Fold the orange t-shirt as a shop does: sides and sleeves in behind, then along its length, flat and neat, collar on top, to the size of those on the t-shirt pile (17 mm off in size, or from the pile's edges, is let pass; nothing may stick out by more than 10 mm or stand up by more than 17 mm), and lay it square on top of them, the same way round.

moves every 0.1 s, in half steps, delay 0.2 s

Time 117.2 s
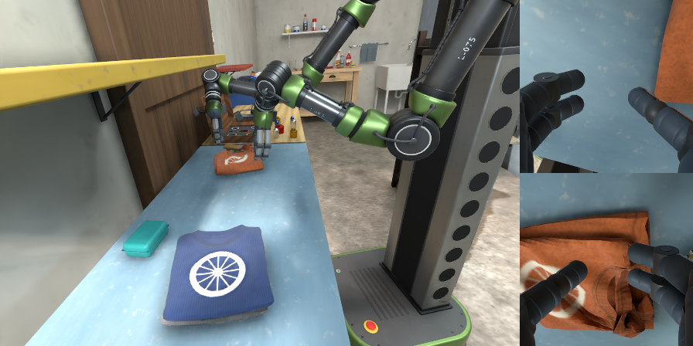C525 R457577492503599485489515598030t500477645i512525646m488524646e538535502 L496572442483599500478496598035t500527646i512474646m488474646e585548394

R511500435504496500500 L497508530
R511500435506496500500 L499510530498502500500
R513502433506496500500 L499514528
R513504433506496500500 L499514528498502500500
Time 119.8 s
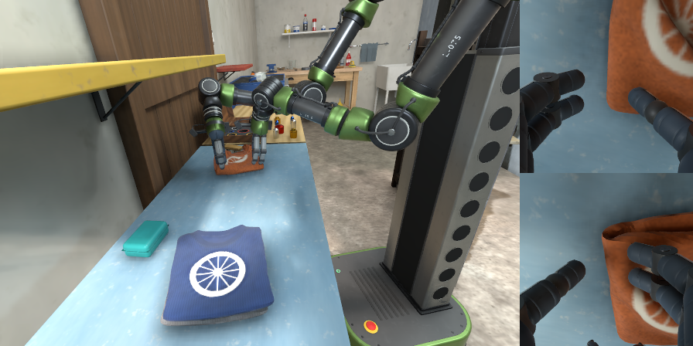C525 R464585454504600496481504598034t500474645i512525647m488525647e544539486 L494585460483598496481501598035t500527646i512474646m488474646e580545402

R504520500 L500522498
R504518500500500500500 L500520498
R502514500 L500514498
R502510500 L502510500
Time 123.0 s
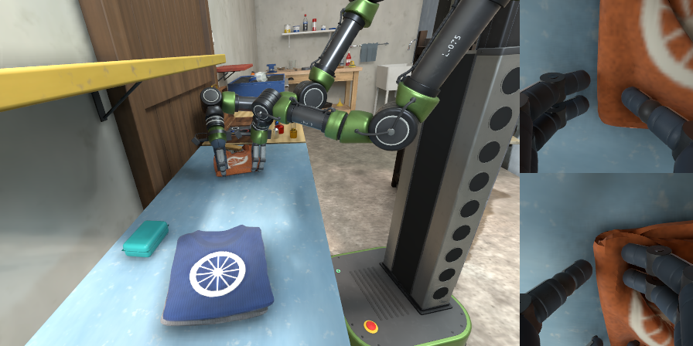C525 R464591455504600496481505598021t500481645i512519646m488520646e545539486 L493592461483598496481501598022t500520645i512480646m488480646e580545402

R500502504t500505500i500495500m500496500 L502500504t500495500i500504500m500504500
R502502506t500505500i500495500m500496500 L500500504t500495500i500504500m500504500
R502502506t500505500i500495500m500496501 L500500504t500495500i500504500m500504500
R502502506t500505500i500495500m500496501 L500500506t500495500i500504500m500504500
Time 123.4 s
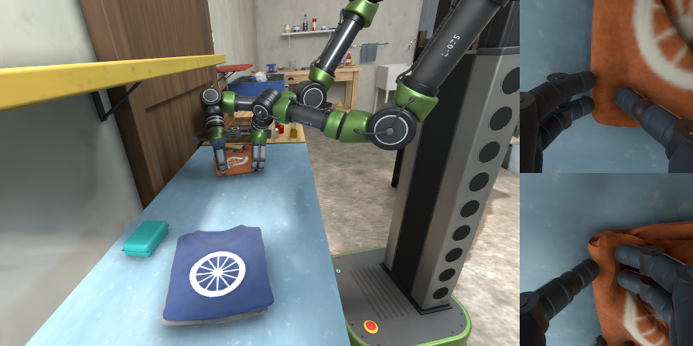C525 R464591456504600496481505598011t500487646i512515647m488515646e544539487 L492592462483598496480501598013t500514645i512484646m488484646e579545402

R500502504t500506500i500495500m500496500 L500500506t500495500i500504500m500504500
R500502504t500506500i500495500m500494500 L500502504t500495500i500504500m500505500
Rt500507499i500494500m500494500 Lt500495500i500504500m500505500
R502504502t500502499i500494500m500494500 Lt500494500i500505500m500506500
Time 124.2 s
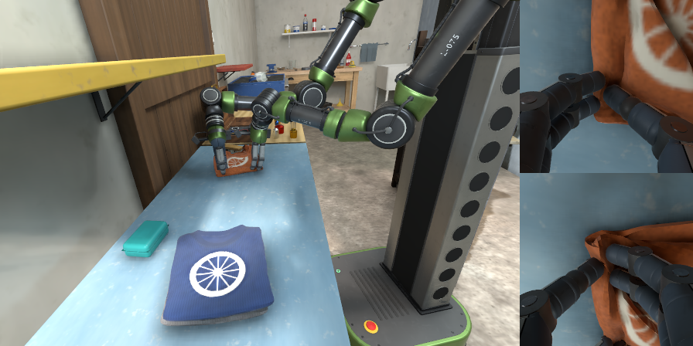C525 R464591457504600495481505598001t500489647i512507648m488508648e544539487 L492592463483598496480501598000t500505646i512491648m488489648e579544403

Rt500515494i500491496m500490495 Li500508499
Rt500524488i500485491m500484491 L502502502t500494498i500505498m500506498
R502504500t500528484i500480489m500479489 Lt500485493i500511494m500513495
Lt500478488i500517490m500519492
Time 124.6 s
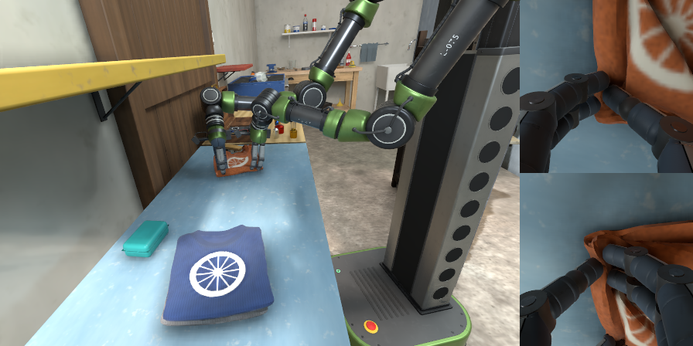C525 R464591457504600495481505598000t500490647i512506647m488506647e544539487 L492592463483598496480501598000t500505646i512494648m488489647e579544403

Lt500478486i500518490m500520491
Rt500526485m500480490 L502502500m500519491
hold
Lt500482489
hold
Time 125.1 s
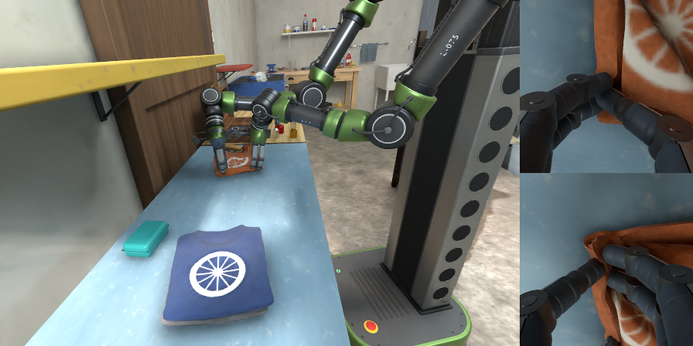C525 R464592457504600495481505598000t500490646i512506647m488506647e544539487 L492592463483598496480501598000t500500643i512496646m488491647e579544403

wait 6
R504500500 L502498500
R504498500 L502496500
R504494498498500498500 L502492500
R502492498 L502490498
R502486498496500500500 L502486498
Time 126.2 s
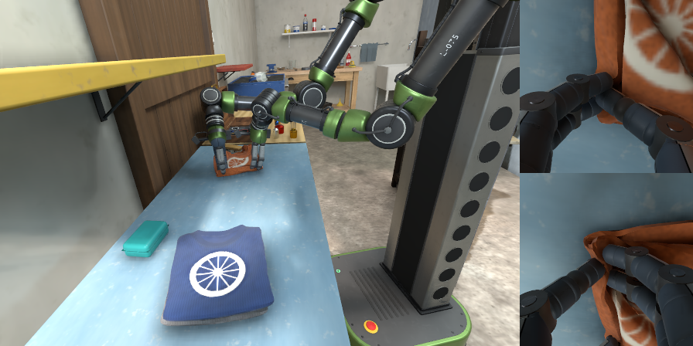C525 R464591457504600495481505598000t500490646i512506647m488506647e544539487 L492592463483598496481501598000t500500643i512496646m488491647e579544403

R502484498496500500500 L502482496
R502480498 L502478496502502500500
R502478496496500498500 L504478496
R502476496 L504478496
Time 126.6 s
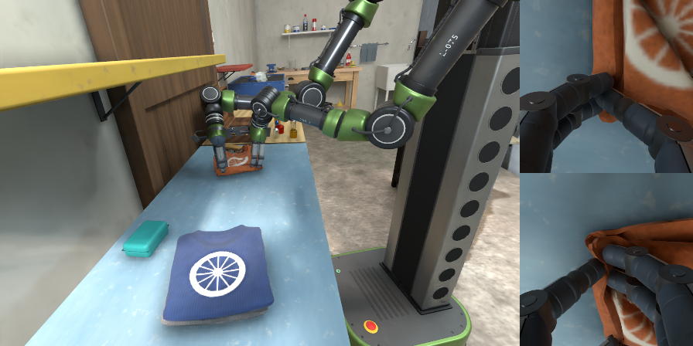C525 R464589457505600493481508598000t500491646i512506647m488506647e544539487 L492589462483598496481501598000t500500643i512497646m488491646e579544403

R502478496496500498500 L502478496
R502478498496500500500 L502478496
R502480498496500500500 L502480498
R502482498496500500500 L502482498
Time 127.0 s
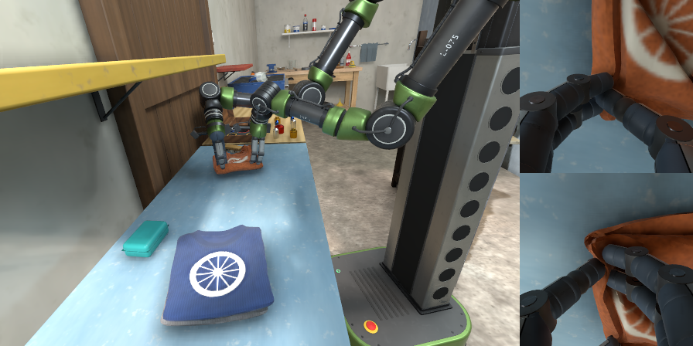C525 R464586457506599491481510598000t500491646i512505647m488506647e543538488 L492586462483599497481500598000t500500643i512497646m488491646e578544403

R504484498 L502484498
R502488498 L502488496
R502490498 L502492498
hold
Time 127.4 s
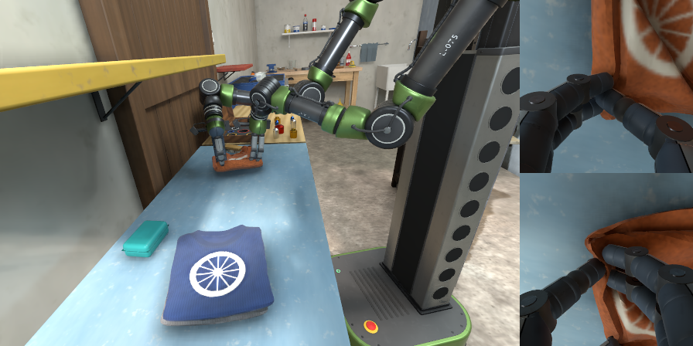C525 R464583456506599489481512597000t500491646i512505647m488505647e543538488 L492583462483599497481500598000t500500643i512497646m488492646e578544403

hold
L504498498
hold
hold
hold
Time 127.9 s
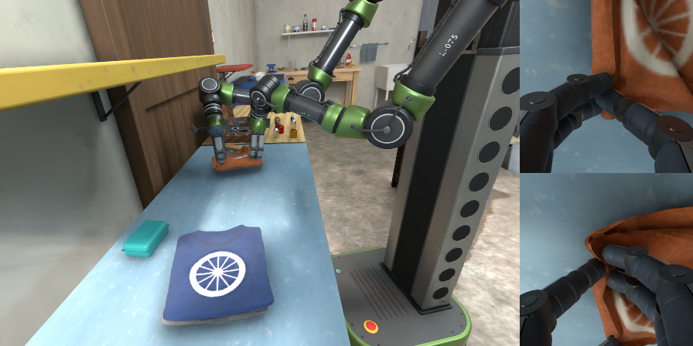C525 R464582456506599489481512597000t500491646i512505647m488505647e543538488 L492582462483599497481500598000t500500643i512497646m488492646e578544403

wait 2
R502498496498502500500 L502498498
R502496496 L502496496
R502494494496502498500 L502494492
R502492492496500498500 L502492490
R500490490494502498500 L499492486500502502500
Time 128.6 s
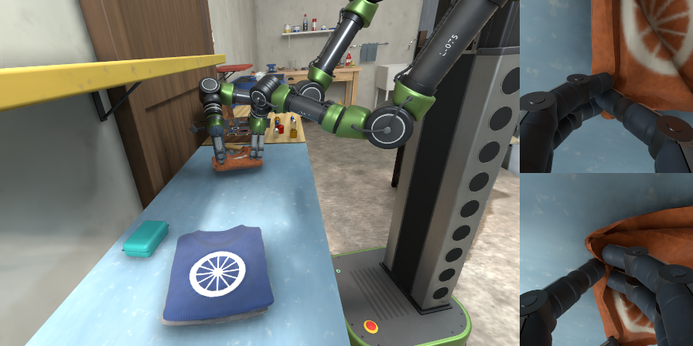C525 R464582456506599488481513597000t500491646i512505647m488505647e543538488 L492582461483599497481500598000t500500643i512497646m488492646e578544403

R500490488492502500500 L499490484
R497488486490502500500 L499488482500502500500
R499486484490502498500 L499486482500502500500
R497486484490504498500 L499486482
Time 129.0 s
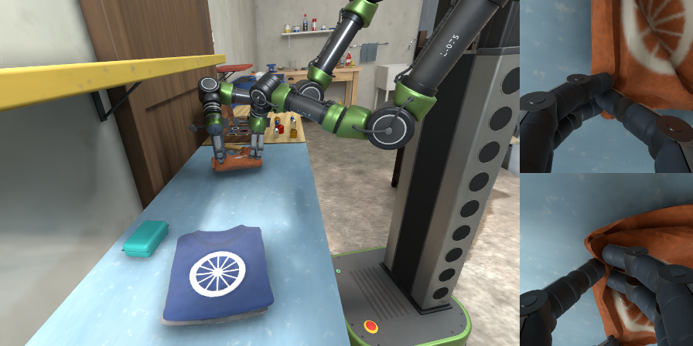C525 R464581454506598484482517597000t500491646i512505647m488505647e543538488 L492581459482598497482500598000t500500643i512497646m488492646e579545402

R497486482490504498500 L499486480500504500500
R497486484490504498500 L499486480
R499486484490502498500 L501486480
R499488486490502498500 L501488482500502500500
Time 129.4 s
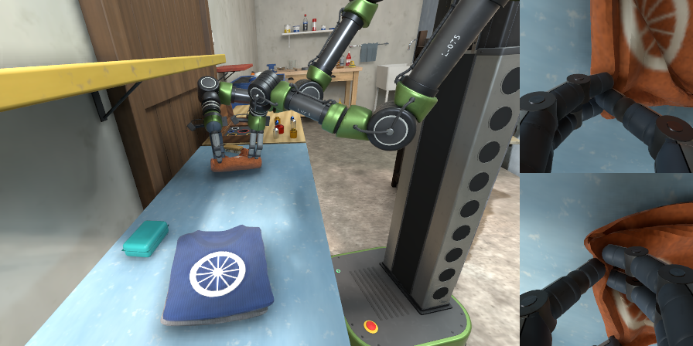C525 R463578451507597478484523596000t500491646i512505647m488505647e542538488 L491578456483598497484500599000t500500643i512497646m488492646e578545401

R499488486492502498500 L501488482
R499488486492502498500 L499490484500502500500
R500490488494502500500 L499490486
R500492492496502500500
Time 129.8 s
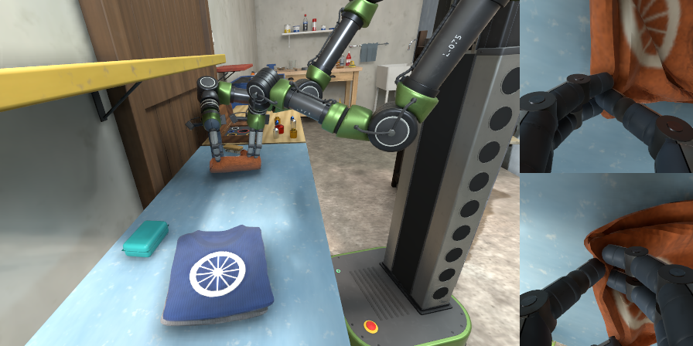C525 R462576449508596472486528595000t500491646i512505647m488505647e541537488 L491576453483598497485500599000t500500643i512497646m488492646e578545400

R502494494496502500500 L502494494
R502496496 L502496496500502500500
hold
hold
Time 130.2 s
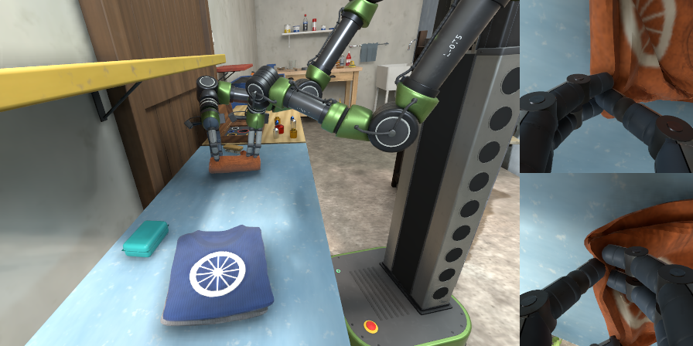C525 R462575447508595469487531594000t500491646i512505647m488505647e541537488 L491575451483598498485500599000t500500643i512497646m488492646e578545399

hold
hold
hold
B502506500
B506519500
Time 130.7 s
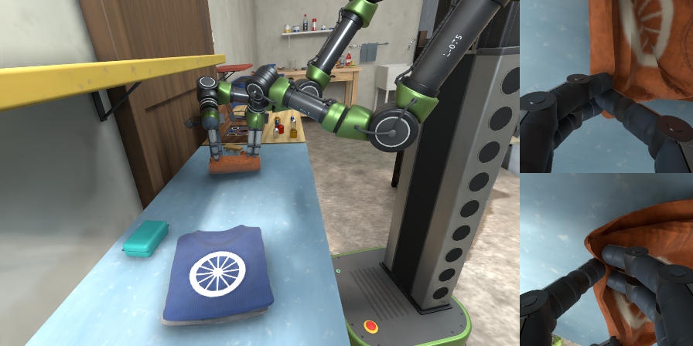C525 R462575447508595469487532594000t500491646i512505647m488505647e541537488 L491575451483598498486500599000t500500643i512497646m488492646e578545399

B510533500
B514545500
B516554500
R502498496502500500500 B518559500
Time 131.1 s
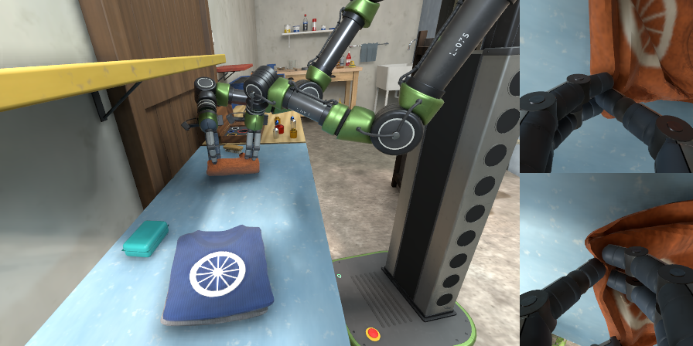C525 R460575435508595469487532594000t500491646i512505647m488505647e540537476 L489575439483598497486500599000t500500643i512497646m488492646e576545387

B518558500
L504498506 B516554500
B514546499
B511536499
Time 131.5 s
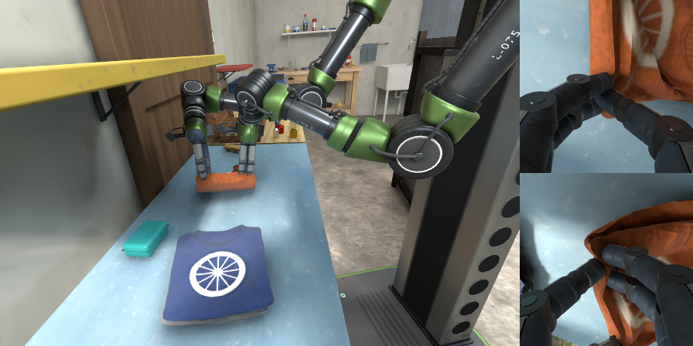C525 R457575409508595470487531594000t500491646i512505647m488505647e536537450 L486575413483598498486500599000t500500643i512497646m488492646e573545361

B507522500
B502509501
hold
hold
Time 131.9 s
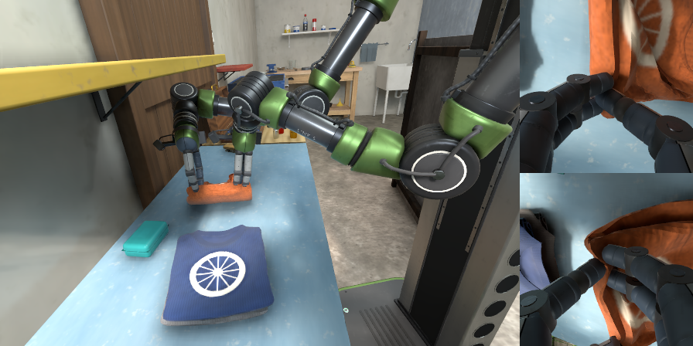C525 R456575397508595470487531594000t500491646i512505647m488505647e535537439 L485575401483598498486499599000t500500643i512497646m488492646e572545350

hold
hold
hold
Rt500525486
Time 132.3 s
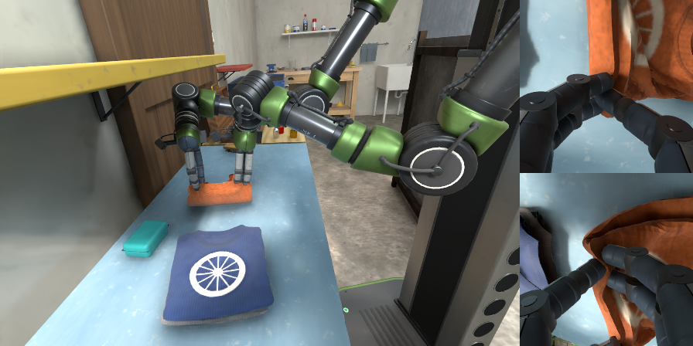C525 R456575399508595469487532594000t500491646i512505647m488505647e535537440 L485575403483598497486500599000t500500643i512497646m488492646e572545351

hold
hold
hold
hold
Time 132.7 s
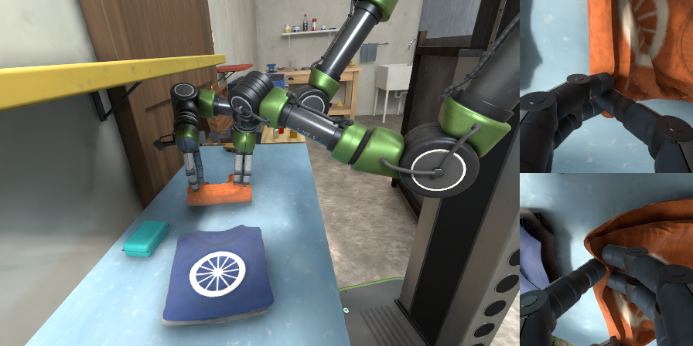C525 R456575399508595470487531594000t500491646i512505647m488505647e535537439 L485575402483598498486500599000t500500643i512497646m488492646e572545350

hold
hold
hold
hold
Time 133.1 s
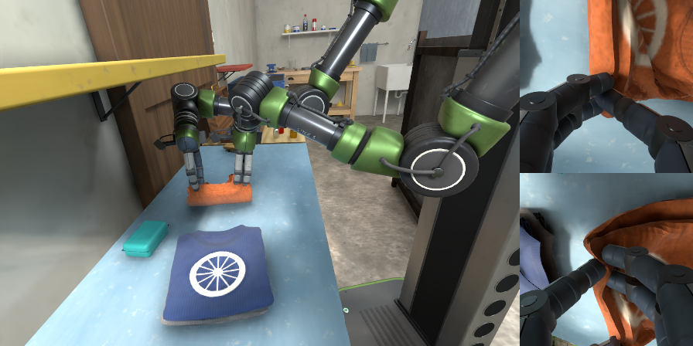C525 R456575399508595469487531594000t500491646i512505647m488505647e535537439 L485575403483598498486500599000t500500643i512497646m488492646e572545351

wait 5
R502498498
R504498496 L504498496
R504498494 L504498494
R504498490 L504498490
R503498488 L503498488
R503498484 L503498484
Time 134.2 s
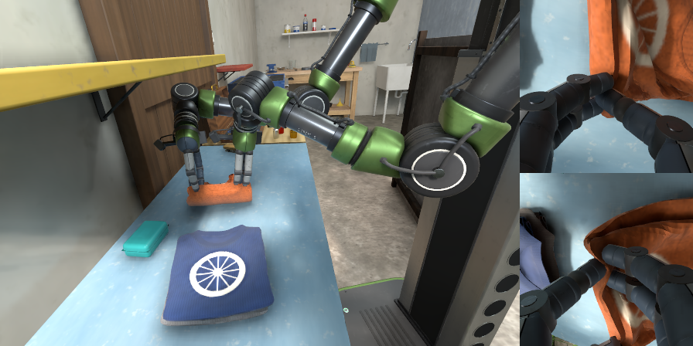C525 R456575398508595469487531594000t500491646i512505647m488505647e535537439 L485575402483598498486500599000t500500643i512497646m488492646e572545350

R503496480 L503498480
R505496476 L505498476
R505496472 L505496472
R505496470 L505496470
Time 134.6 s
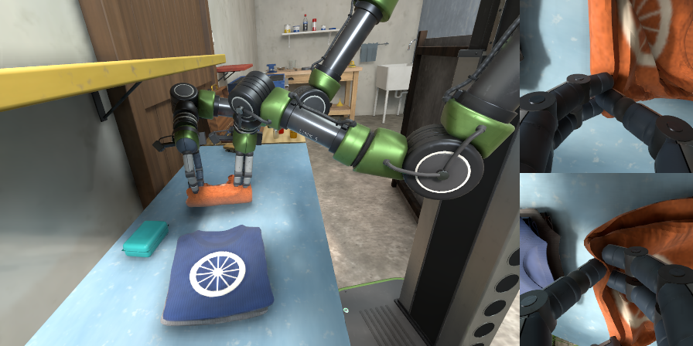C525 R456575395508595470487531594000t500491646i512505647m488505647e535537438 L485575399483598498486500599000t500500643i512497646m488492646e573546349

R505494468 L505494468
R505494466 L505494466
R507494466 L507494466
R505496466 L506496464
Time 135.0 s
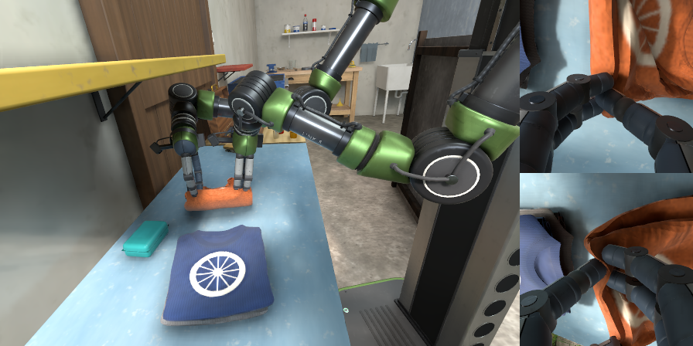C525 R457575389508595470487531594000t500491646i512505647m488505647e535537436 L486575393483598498486500599000t500500643i512497646m488492646e574546347

R504496464 L506496464
R504496464 L504498464
R504498464 L504500464
R504498464 L504500464
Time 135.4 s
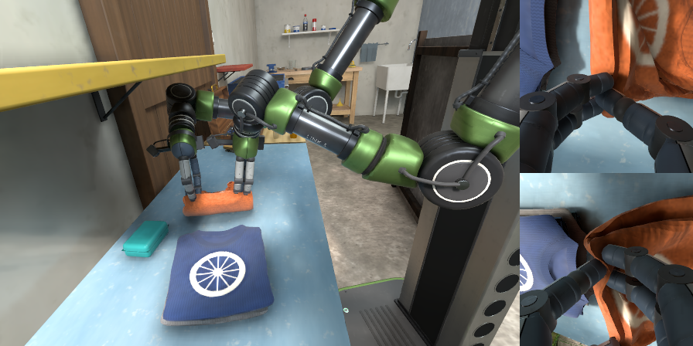C525 R457574383508595470487531594000t500491646i512505647m488505647e535537434 L486574387483598498486500599000t500500643i512497646m488492646e576547345

R506498464 L506498464
R507498466 L504498464
R506498464 L505498466
R505498466 L504498464
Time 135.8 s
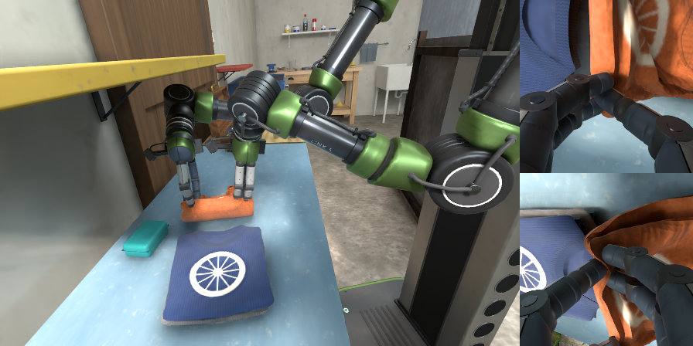C525 R458574377508595470487531594000t500491646i512505647m488505647e535536431 L487574381483598498486500599000t500500643i512497646m488492646e578548342

R505498466 L507498466
R505498466500502502500 L506500464500502500500
R504498464 L506500464
R506498464 L506498464
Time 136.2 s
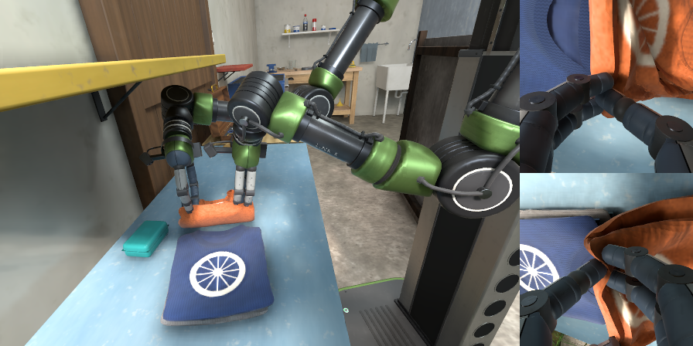C525 R459574371508595470487531594000t500491646i512505647m488505647e535536429 L487574375483598498487500599000t500500643i512497646m488492646e579548341

R506498464 L507498466
R507498466 L507498466
R507498466 L507500466
R507498466 L507500466
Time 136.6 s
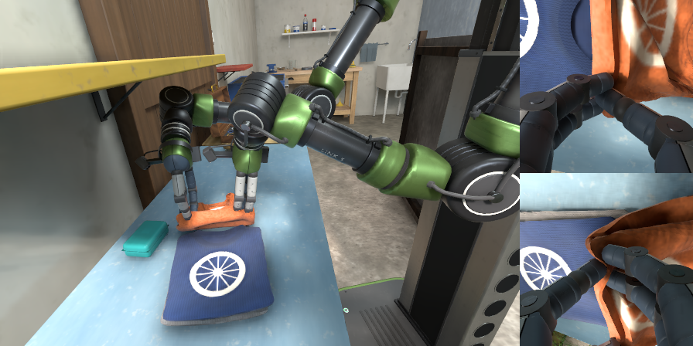C525 R459574365507595470488531594000t500491646i512505647m488505647e535535426 L488574368482598498487499599000t500500643i512497646m488492646e581549339

R507498466 L506498464
R507498466 L506498464
R505498466 L506498464
R507498466 L505500466
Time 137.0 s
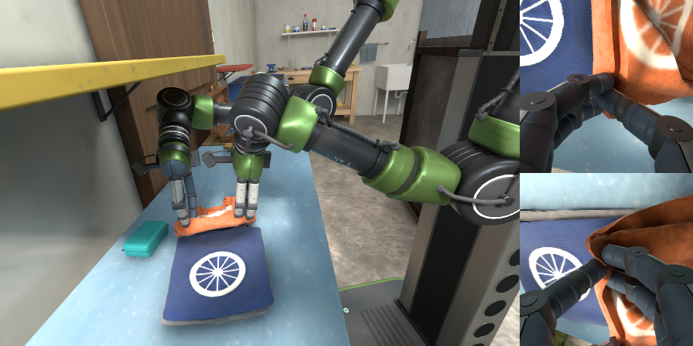C525 R460574359507595470488531594000t500491646i512505647m488505647e534534424 L489574362483598498487499599000t500500643i512497646m488492646e582549337

R506498464 L505500466
R507500466 L507500466
R507502466 L507502466
R507504466 L507504466
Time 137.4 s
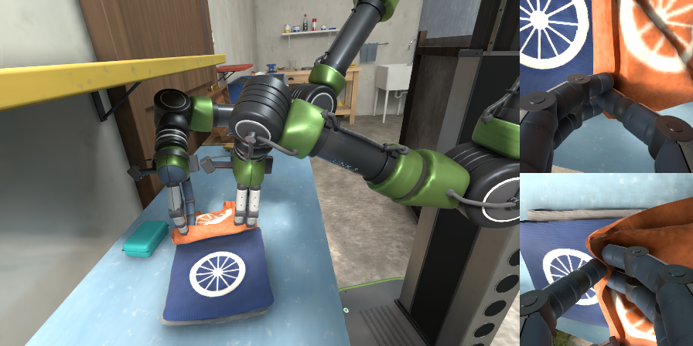C525 R461574352507595470488531594000t500491646i512505647m488505647e534533421 L490574356483598498487500599000t500500643i512497646m488492646e583549336

R505504466 L507506466
R505506466500502500500 L507508466
R507508466 L507508466
R507508466 L507508466
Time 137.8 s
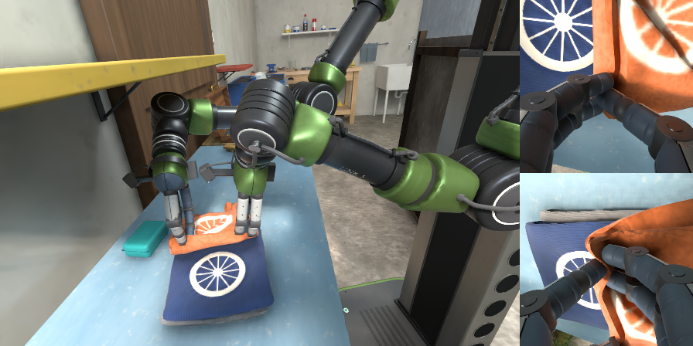C525 R461575346507595470488531594000t500491646i512505647m488505647e533532418 L490575350483598498487499599000t500500643i512497646m488492646e584550335

R507508468 L507508468500502500500
R505506470 L507508470
R505506474 L505506472
R505502476 L505504474
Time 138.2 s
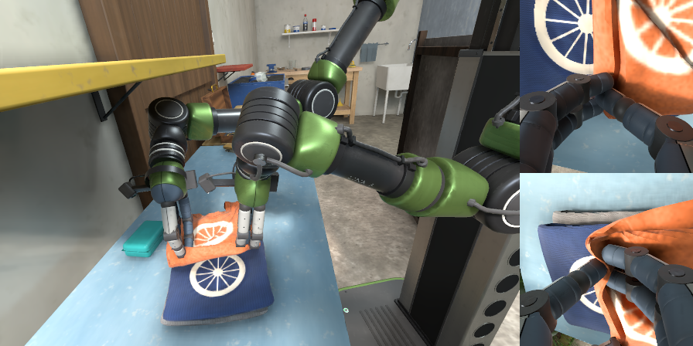C525 R462577340507595470489531594000t500491646i512505647m488505647e533530415 L491577344483598499488499599000t500500643i512497646m488492646e585550333

R505502480 L503502478
R503500482 L503500482
R503500486 L503500486
R504498490 L504498490
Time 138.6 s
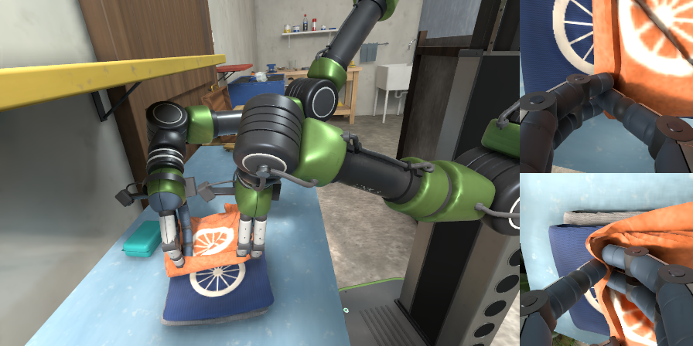C525 R463578336507595470489531594000t500491646i512505647m488505647e532529413 L492578339483598499488499599000t500500643i512497646m488492646e585550333

R504498494 L504500494
R502498496 L504498496
hold
L502498500
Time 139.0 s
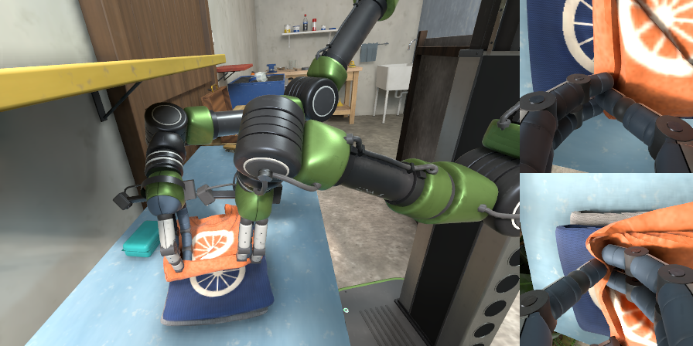C525 R463578334507595470489531594000t500491646i512505647m488505647e532528412 L492578338483598498488499599000t500500643i512497646m488492646e585550332

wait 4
R502500504 L502498504
hold
hold
hold
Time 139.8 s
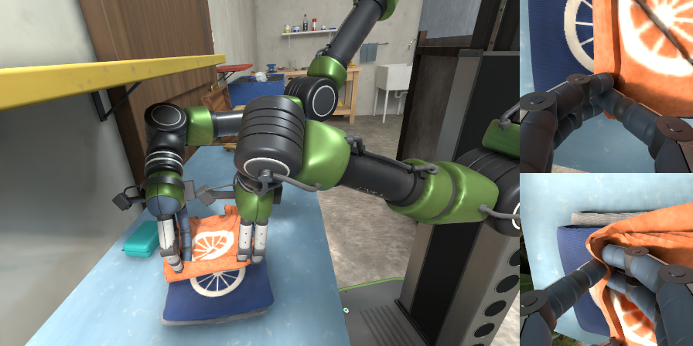C525 R463578334507595470489531594000t500491646i512505647m488505647e532528412 L492578338483598498488499599000t500500643i512497646m488492646e585550332

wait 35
R502496502 L502500500498500500500
R504496502 L504500500
R506496500 L506500498
R510498498 L508498496
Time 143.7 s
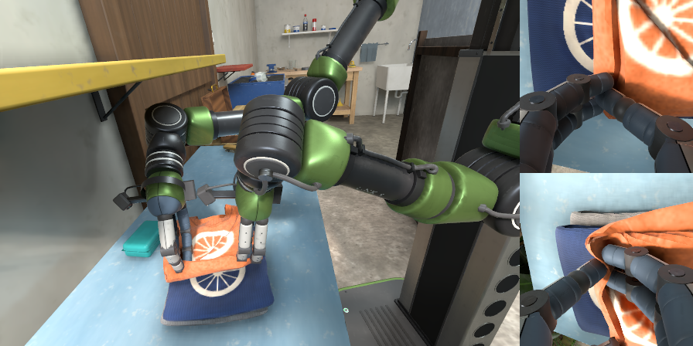C525 R463578335507595470489531594000t500491646i512505647m488505647e532528412 L492578338483598498488500599000t500500643i512497646m488492646e585550332

R510498494500502500500 L510498492500502500500
R510498492502504500500 L512498490500504500500
R510498490502506500500 L511500486500506500500
R510498490504508500500 L509500484500508500500
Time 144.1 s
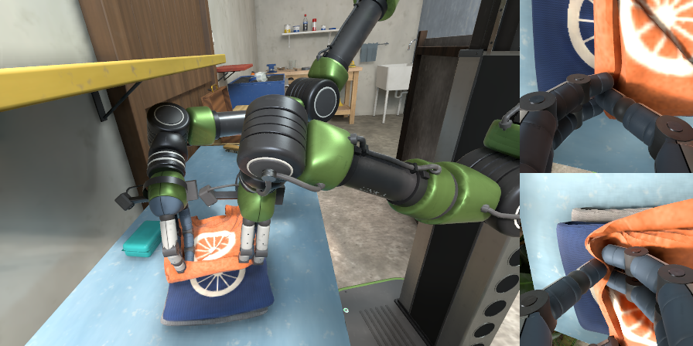C525 R464578334507595470490530595000t500491646i512505647m488505647e533529412 L493578336483598498489500599000t500500643i512497646m488492646e586550332

R510498490504510500500 L509500482500508500500
R508498490506508502500 L507498482500508500500
R505500488506508502500 L507500482500508500500
R505502488508504502500 L505502482
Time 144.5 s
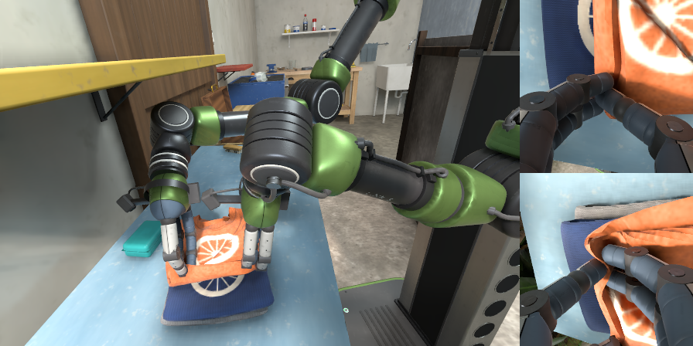C525 R465578332505596472494528596000t500492646i512505647m488505647e535530411 L494578333482598499494500600000t500500643i512497646m488492646e586550331

R503502486508502500500 L503504482
R503504484508502500500 L501504484
R501504484508502500500 L501506486
R501506484510500502500 L501506484
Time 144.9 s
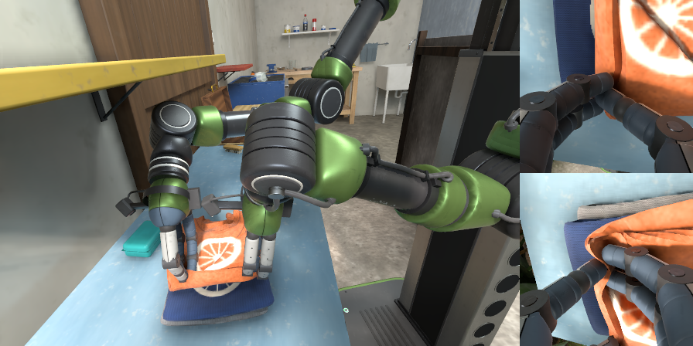C525 R466579329505597477496523597000t500492646i512505647m488505647e534528408 L495579330482598500496500600000t500500643i512497646m488492646e586550331

R501506484508500502500 L501506484
R499506484508500502500 L499506484
R499508484508500500500 L499508484
R499506482508500500500 L499508484
